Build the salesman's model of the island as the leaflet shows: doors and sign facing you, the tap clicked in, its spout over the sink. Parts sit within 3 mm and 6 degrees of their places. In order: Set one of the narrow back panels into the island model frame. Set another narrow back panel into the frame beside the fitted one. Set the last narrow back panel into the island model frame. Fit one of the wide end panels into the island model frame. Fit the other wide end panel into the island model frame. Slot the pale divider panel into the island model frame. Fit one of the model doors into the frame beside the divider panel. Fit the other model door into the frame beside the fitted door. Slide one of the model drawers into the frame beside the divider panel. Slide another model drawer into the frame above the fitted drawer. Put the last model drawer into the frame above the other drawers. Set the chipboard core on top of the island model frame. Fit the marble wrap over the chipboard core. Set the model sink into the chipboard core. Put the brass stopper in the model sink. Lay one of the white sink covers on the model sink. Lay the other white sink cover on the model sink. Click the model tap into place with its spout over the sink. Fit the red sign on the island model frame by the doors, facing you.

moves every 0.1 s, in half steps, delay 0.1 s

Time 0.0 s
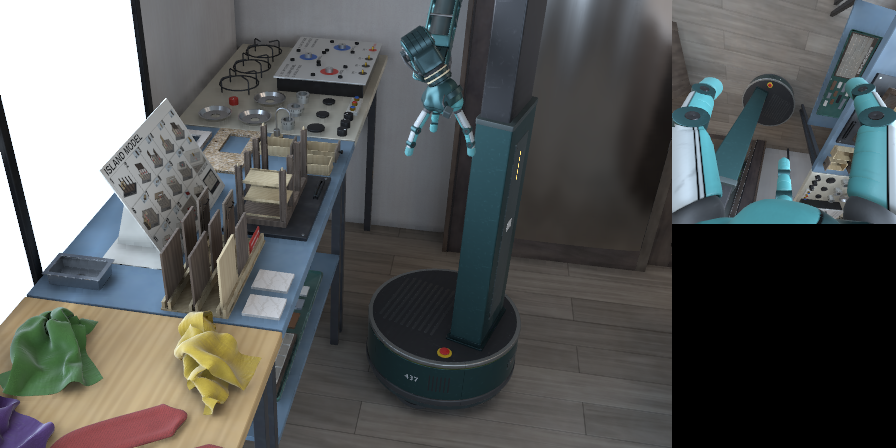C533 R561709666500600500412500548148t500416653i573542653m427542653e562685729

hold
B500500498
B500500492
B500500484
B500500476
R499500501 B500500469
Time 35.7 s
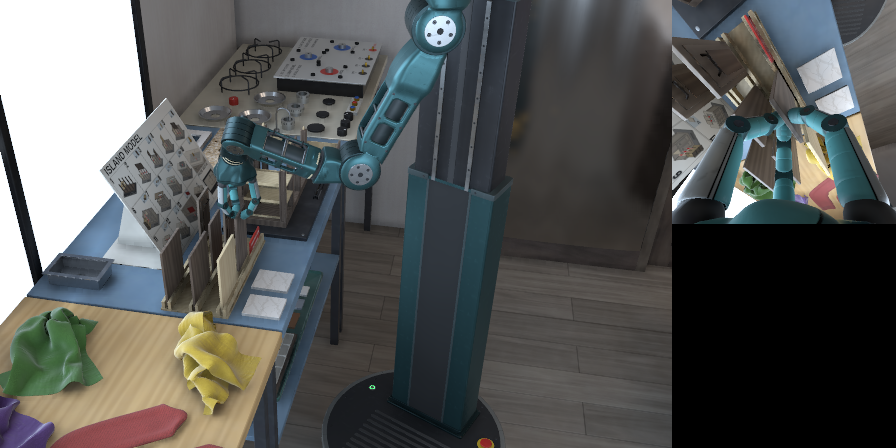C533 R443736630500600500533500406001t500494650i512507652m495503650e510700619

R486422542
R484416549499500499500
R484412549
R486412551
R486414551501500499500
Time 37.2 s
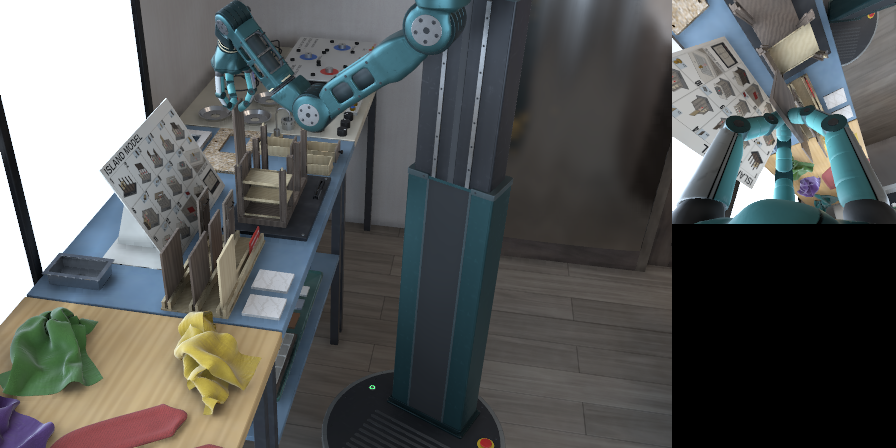C533 R438695685502600499534498406001t500494650i512507652m495503650e489679648

R509506598500500500500
R509506592
R510504572
R507502550
R504500524
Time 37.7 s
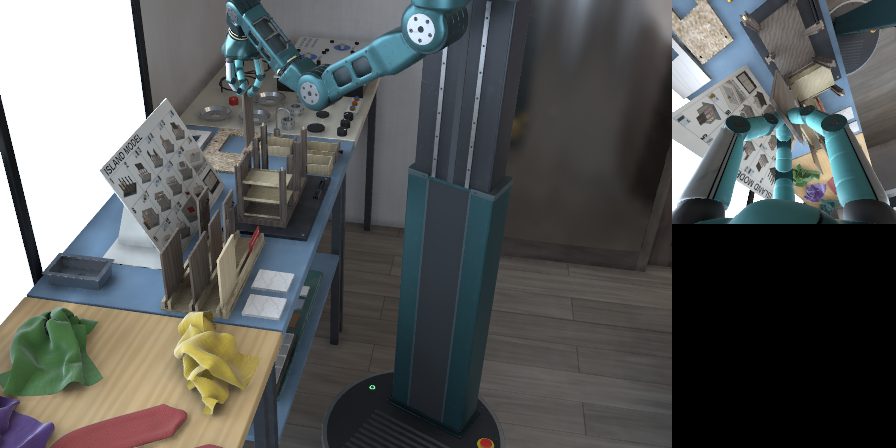C533 R441697710503600498533497406001t500494650i512507652m495503650e491673662

R500500506
R500500497501500499500
R500500497
hold
hold
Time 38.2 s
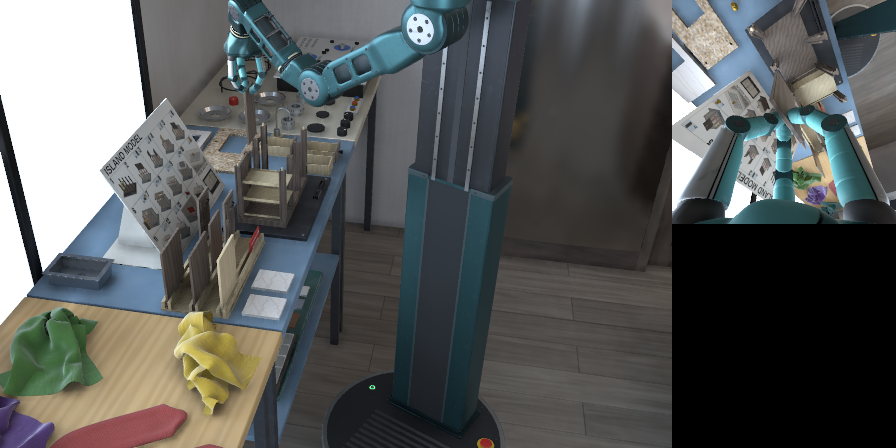C533 R441697713503600499534498406001t500494650i512507652m495503650e491672664

hold
hold
hold
hold
R500508500500500503500
R501516501
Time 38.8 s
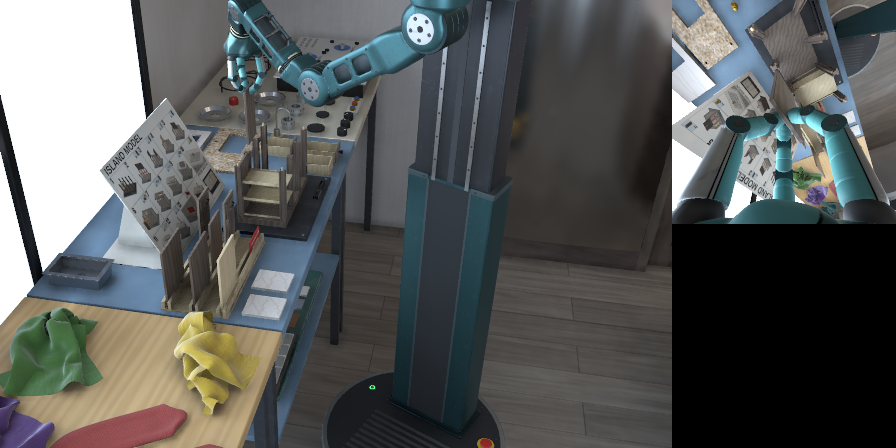C533 R441697713503600499534498406001t500494650i512507652m495503650e491672664

R503520500499500501500
R500518500
R500518500
R500514500
R500508500
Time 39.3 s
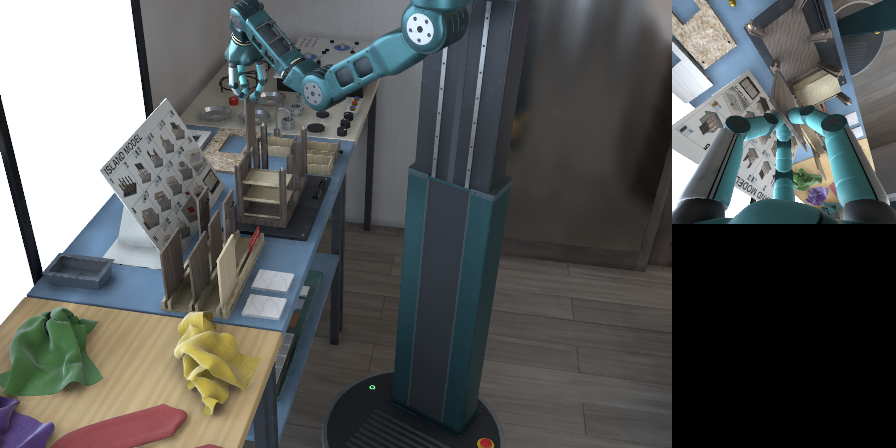C533 R441702713502600498534498406001t500494650i512507652m495503650e493675663

hold
hold
hold
R501522499
R501548499
R500574500
